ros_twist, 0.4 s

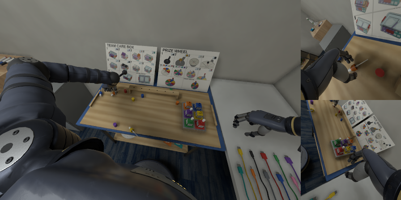R 432 -281 193, 0 0 -100, 57 82 0, 32, tips 15 23 124, 24 70 126, 7 70 125, -10 41 66, -22 39 59. L 494 500 43, 0 -1 -100, -25 -97 1, 39, tips 15 -20 124, 23 -74 125, 6 -74 125, -10 -40 66, -21 -40 59. Base. Head 23 53. Camera 119 29 625, 56 24 -79, 39 -92 0

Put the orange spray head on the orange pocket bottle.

right_twist: {linear: {x: 0.000, y: 0.000, z: 0.000}, angular: {x: 0.00, y: 0.00, z: 0.00}}
right_gripper: {position: 0.032}
right_thumb: {thumb_x: 0.000, thumb_y: 0.000, thumb_z: 0.000}
right_index: {index_x: 0.000, index_y: 0.000, index_z: 0.000}
right_middle: {middle_x: 0.000, middle_y: 0.000, middle_z: 0.000}
right_ring: {ring_x: 0.000, ring_y: 0.000, ring_z: 0.000}
right_little: {little_x: 0.000, little_y: 0.000, little_z: 0.000}
left_twist: {linear: {x: 0.000, y: 0.001, z: -0.029}, angular: {x: 0.00, y: 0.00, z: 0.02}}
left_gripper: {position: 0.016}
left_thumb: {thumb_x: 0.000, thumb_y: -0.031, thumb_z: 0.000}
left_index: {index_x: 0.000, index_y: 0.031, index_z: 0.000}
left_middle: {middle_x: 0.000, middle_y: 0.028, middle_z: 0.000}
left_ring: {ring_x: 0.000, ring_y: 0.000, ring_z: 0.000}
left_little: {little_x: 0.000, little_y: 0.000, little_z: 0.000}
cmd_vel: {linear: {x: 0.000, y: 0.000}, angular: {z: 0.000}}
head: {pan: 0.00, tilt: 0.00}
